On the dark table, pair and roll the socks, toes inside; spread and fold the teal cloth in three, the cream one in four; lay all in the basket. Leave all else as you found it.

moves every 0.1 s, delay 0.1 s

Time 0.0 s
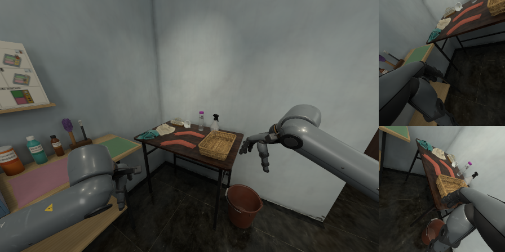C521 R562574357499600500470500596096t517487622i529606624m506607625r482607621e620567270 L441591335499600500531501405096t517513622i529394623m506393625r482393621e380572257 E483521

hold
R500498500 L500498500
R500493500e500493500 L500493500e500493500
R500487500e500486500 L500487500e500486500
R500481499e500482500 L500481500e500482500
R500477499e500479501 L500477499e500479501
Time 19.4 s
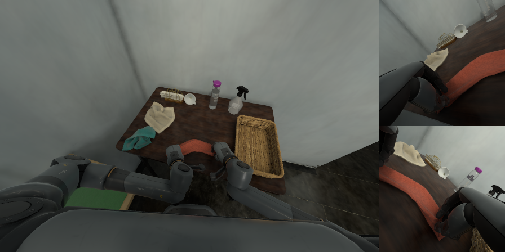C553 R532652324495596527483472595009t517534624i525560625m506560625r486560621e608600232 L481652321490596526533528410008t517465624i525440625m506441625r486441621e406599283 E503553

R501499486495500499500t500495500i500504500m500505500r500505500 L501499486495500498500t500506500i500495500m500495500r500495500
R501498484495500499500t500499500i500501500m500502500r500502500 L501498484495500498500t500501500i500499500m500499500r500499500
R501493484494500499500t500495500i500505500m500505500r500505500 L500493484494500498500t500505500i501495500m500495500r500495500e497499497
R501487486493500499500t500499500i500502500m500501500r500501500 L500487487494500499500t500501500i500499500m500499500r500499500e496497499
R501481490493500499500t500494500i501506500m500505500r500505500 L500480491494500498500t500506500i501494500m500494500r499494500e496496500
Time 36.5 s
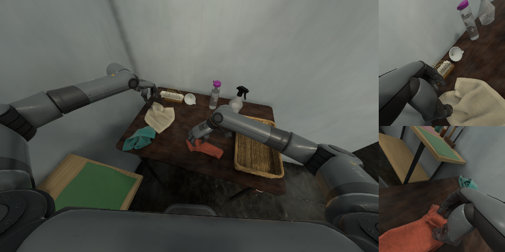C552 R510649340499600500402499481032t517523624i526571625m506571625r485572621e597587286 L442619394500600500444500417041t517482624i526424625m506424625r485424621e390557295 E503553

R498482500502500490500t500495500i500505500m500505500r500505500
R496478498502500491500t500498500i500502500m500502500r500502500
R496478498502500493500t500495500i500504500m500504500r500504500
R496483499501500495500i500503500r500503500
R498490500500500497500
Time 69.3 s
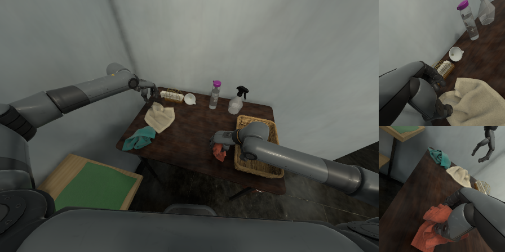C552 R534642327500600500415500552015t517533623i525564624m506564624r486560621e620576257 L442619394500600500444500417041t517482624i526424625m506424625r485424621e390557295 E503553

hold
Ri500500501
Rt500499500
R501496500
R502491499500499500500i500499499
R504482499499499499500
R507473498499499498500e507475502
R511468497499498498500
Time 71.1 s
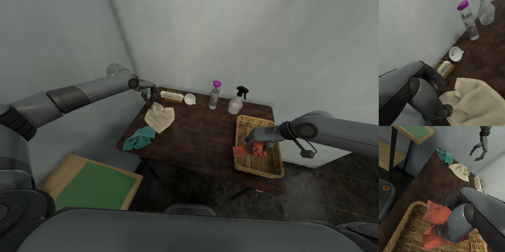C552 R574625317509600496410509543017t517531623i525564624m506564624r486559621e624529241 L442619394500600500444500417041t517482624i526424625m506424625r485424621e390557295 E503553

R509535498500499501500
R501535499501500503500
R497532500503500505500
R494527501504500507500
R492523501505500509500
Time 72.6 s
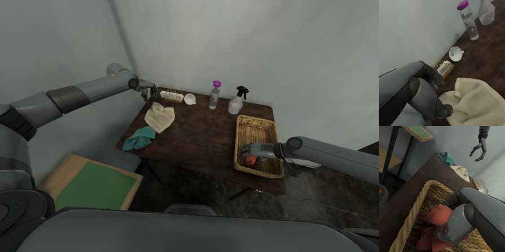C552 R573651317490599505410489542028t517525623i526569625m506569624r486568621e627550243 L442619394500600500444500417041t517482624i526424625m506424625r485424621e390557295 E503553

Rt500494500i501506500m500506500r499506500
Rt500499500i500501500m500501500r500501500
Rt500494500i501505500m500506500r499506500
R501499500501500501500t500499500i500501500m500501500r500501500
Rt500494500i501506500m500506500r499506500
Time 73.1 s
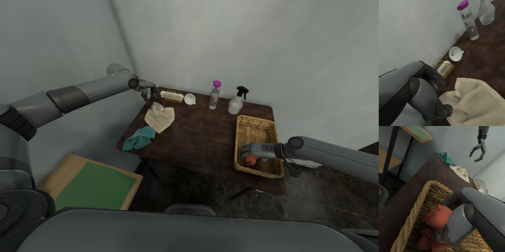C552 R573650317489599505410488542039t517519624i526575625m506575624r485575621e627550242 L442619394500600500444500417041t517482624i526424625m506424625r485424621e390557295 E503553

Rt500499500i500501500m500501500r500500499
R501496500t500494500i500505500m500505500r500505500
R501491500499500499500t500499500i500501500m500501500r500501500
R500482499499501498500t500494500i501505500m500505500r499506500
R499472500498501496500t500493500i501507500m500507500r499507500
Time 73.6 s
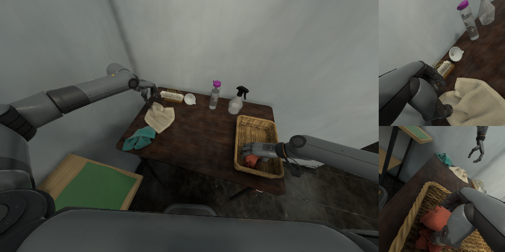C552 R573648317489599505410488542048t516515624i526579625m506579625r485579621e627548242 L442619394500600500444500417041t517482624i526424625m506424625r485424621e390557295 E503553

R500464500497501495500m500506500
R500461500497502495500
R500464500497502495500
R500470500498501496500
R500482500499500497500
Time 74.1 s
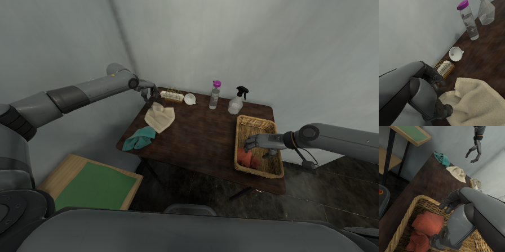C552 R574628317499600501411498545061t516508624i527586625m506586625r484586621e623527241 L442619394500600500444500417041t517482624i526424625m506424625r485424621e390557295 E503553

R500493500
R500499501
hold
hold
hold
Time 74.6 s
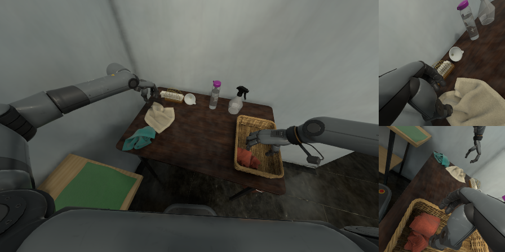C552 R574625317500600500411500545061t516508624i527586625m506586625r484586621e622526240 L442619394500600500444500417041t517482624i526424625m506424625r485424621e390557295 E503553

R501503499
R502507498499498499500
R503513498498496497500
R504518497498494496500
R504522496498493495500
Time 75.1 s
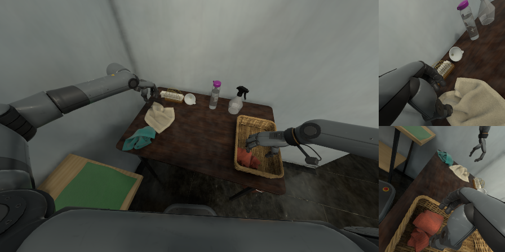C552 R575629316503600498409504541061t516508624i527586625m506586625r484586621e624530241 L442619394500600500444500417041t517482624i526424625m506424625r485424621e390557295 E503553

R504524496498494495500
R502525497499495496500
R500524498499497496500
R500521499499498497500e502519504
R500515500500499498500e501512503
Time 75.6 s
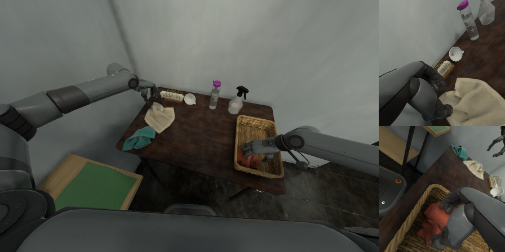C552 R576643314512599495406512533061t516508624i527586625m506586625r484586621e626544243 L442619394500600500444500417041t517482624i526424625m506424625r485424621e390557295 E503553

R501508500500500498500e500506503
R505502499i500499500
R510499499500500499500
R514499498499500498500m500499500r500499500
R517499498499500498500
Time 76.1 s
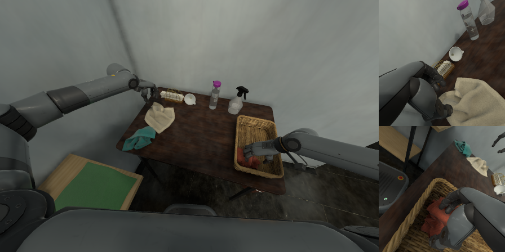C552 R580646314514599495407515532062t516508624i527585625m506586625r484586621e627546244 L442620394500600500444500417041t517482624i526424625m506424625r485424621e390557295 E503553

R518499498499500498500
R516499498499500498500
R512499498500500498500
R505495499500500498500
R499490501499500498500m500501500r500501500
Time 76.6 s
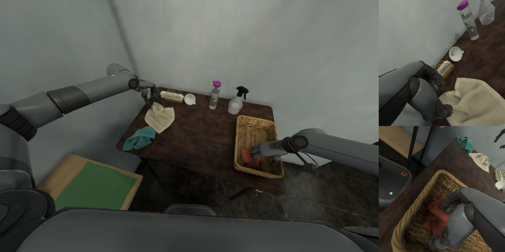C552 R588645313518598494407519532061t516508624i527585625m506585625r484585621e626542243 L442619394500600500444500417041t517482624i526424625m506424625r485424621e390557295 E503553

R494482502499500497500
R491476503499500496500i500501500
R491475502499500497500
R493479502499500497500
R497489501
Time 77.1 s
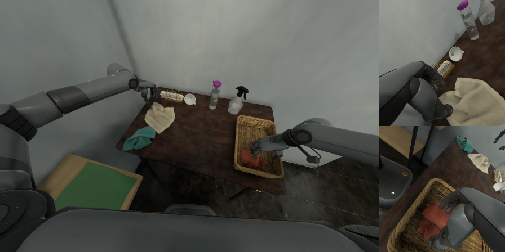C552 R584633314524597492409526532062t516508624i527586625m506586625r484586621e625535242 L442619394500600500444500417041t517482624i526424625m506424625r485424621e390557295 E503553

hold
hold
R499505500i500499500
R497510500r500498500
R495519500t501505500i500497500m500499500
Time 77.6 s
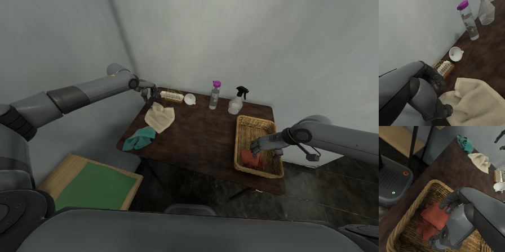C552 R584634314525597492409526532062t516508624i527586625m506586625r484586621e625536243 L442619394500600500444500417041t517482624i526424625m506424625r485424621e390557295 E503553

R495525501t500502500m500498500
R494526501t500503500m500499500r500499500
R495521500t500507500i500495500m500497500r500499500
R499512499500500499500t501500500i500499500m500498500
R503503500500500498500t500498500i500501500m500499500
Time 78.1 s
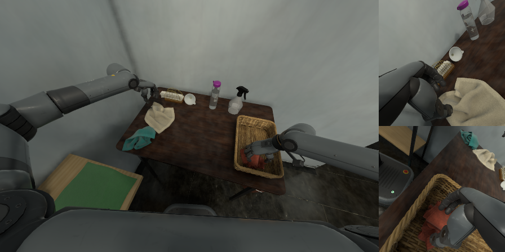C553 R581646314525596491409526531052t517514624i527581625m506584625r484584621e627548244 L442619394500600500444500417041t517482624i526424625m506424625r485424621e390557294 E503553

R508499500499500497500
R512498499498500495500
R514498499498500494500
R515498499498500493500
R513499498498500494500
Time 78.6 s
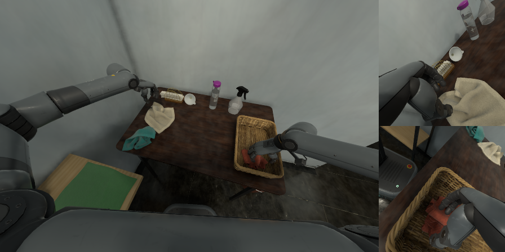C552 R588645314534593488412536531056t517511624i527583625m506583625r484584621e627548245 L442619394500600500444500417041t517482624i526424625m506424625r485424621e390557295 E503553

R510498499498500495500
R505495500499500498500
R499491501500500501500t500498500i500501500m500501500r500501500
R495485501501500503500
R492481502502500504500t500497500i500503500m500503500r500502500
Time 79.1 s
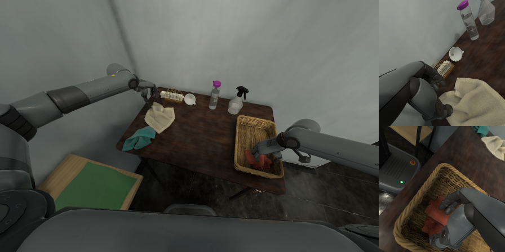C553 R590642314537592487413539530057t517510624i527583625m506584625r484584621e626546245 L442619394500600500444500417041t517482624i526424625m506424625r485424621e390557295 E503553

R487482503502500505500r500502500
R483487504501500505500t500498500r500502500
R484492505501500504500i500501500m500502500r500502500
R486495504501500504500i500501500m500501500
R491497502
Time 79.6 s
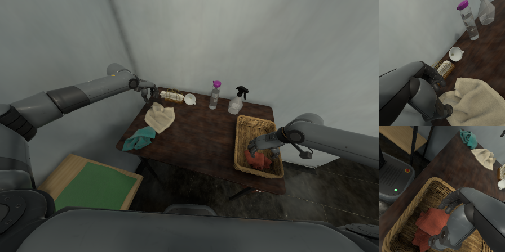C553 R582635316529595490410531531063t517507624i527586625m506587625r484587621e626542244 L442620394500600500444500417041t517482624i526424625m506424625r485424621e390557295 E503553

hold
hold
hold
R499502500500499500500
R498504501500498500500m500499500r500499500
R497507502500496500500
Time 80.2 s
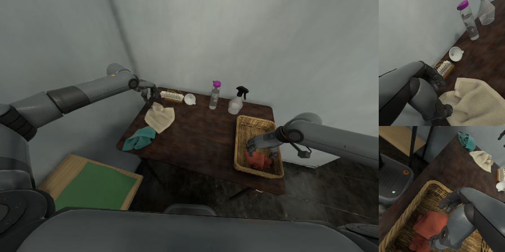C552 R580635316528596490409529531063t517507624i527587625m506587625r484587621e626543245 L442619394500600500444500417041t517482624i526424625m506424625r485424621e390557295 E503553

R495510502500495500500t500501500i500499500
R494512502500494500500
R494514501500494500500r500499500
R495515501501495500500i500499500m500499500
R497516501501496500500
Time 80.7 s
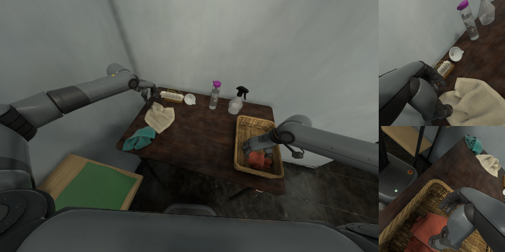C552 R577642317528596493407529521062t517508624i527586625m506586625r484586621e626553248 L442619394500600500444500417041t517482624i526424625m506424625r485424621e390557295 E503553

R500516500
R501516499500499500500
R501514500
R501511500r500499500
Rt500504500i500497500m500499500r501494500
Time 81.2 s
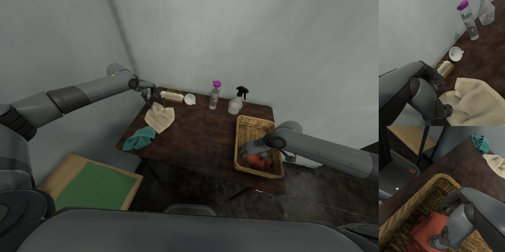C552 R577649318529596494406529518061t517508624i527585625m506585625r484585621e626558249 L442619394500600500444500417041t517482624i526424625m506424625r485424621e390557295 E503553

R500501500500500499500t500502500m500498500r500498500
R501500500500500498500t500503500i500498500m500499500r500495500
R501500500499500498500t500508500i500496500m500497500r500496500
R502500500499500498500t501513499i499493500m500496499
R503501499500500497500t501513498i499492499m500495499r500497500
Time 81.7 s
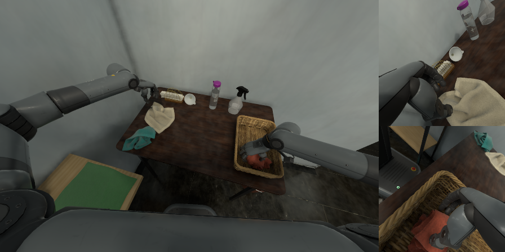C552 R578651318531595494407531518055t517512624i527582625m506584625r484580621e626559249 L442619394500600500444500417041t517482624i526424625m506424625r485424621e390557295 E503553

R502501499500500497500t501511498i499492499m500494499r500495500
R502500499499500497500t500508499i499493499m500493500r501494500
R502500499499500497500t500507500i500494500m500494500r501494500
R502501499500500497500t500505500i500495500m500495500r500495500
R502501500500500497500t500505499i500495500m500495500r500495500
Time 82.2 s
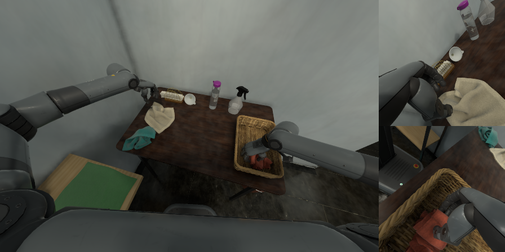C552 R579651317536593493409537518028t518528622i526570624m506574624r485572621e626560250 L442619394500600500444500417041t517482624i526424625m506424625r485424621e390557295 E503553

R502501500499500497500t500505499i500495499m500495500r500495500
R502500500499500497500t500505499i500495499m500495500r500495500
R502500499t500505499r500496500
R502501499500500498500i500497500m500497500r500497500
R503501499500500497500t500504500i500497500m500497500r500497500
